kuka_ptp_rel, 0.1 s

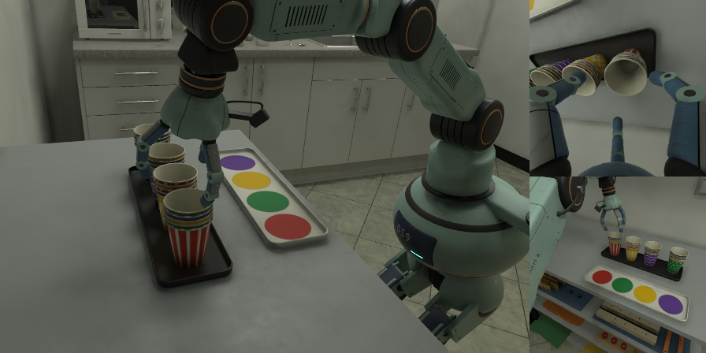R joints -15 40 41 -18 87 -33, 626 90 1014, 8 -25 -96, 68 73 -13, 99, tips 0 -58 147, 50 29 147, -50 29 147. Torso joints 181. Base. Camera 756 667 1306, -37 -82 -44, -92 38 7

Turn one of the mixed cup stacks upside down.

PTP_REL {A1 -0.09, A2 -0.27, A3 1.94, A4 -0.06, A5 -1.55, A6 0.60}
